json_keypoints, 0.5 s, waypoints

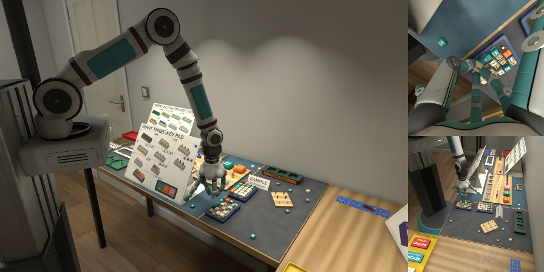R 527 42 77, 0 1 -100, 49 -87 -1, 13, tips 0 -14 146, 111 -36 131, 8 12 147, -9 12 146, -109 -36 132. Base. Camera 255 -787 644, 26 90 -34, 96 -29 -2
{"arm": {"points": [527.3, 41.5, 197.4, 519.1, 56.8, 77.5, 535.1, 28.0, 77.2], "thumb": [0.0, -13.9, 146.3], "index": [111.1, -35.9, 130.9], "middle": [8.3, 12.2, 147.0], "ring": [-8.6, 12.0, 145.8], "little": [-109.5, -35.6, 132.3]}, "base": [0.0, 0.0, 0.000]}

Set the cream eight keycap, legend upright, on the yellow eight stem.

{"arm": {"points": [563.6, 15.9, 196.8, 548.4, 19.4, 76.8, 579.3, 13.9, 76.8], "thumb": [0.0, -13.7, 145.8], "middle": [7.8, 11.2, 146.2], "ring": [-9.0, 12.9, 146.0], "little": [-111.0, -36.2, 130.7]}}
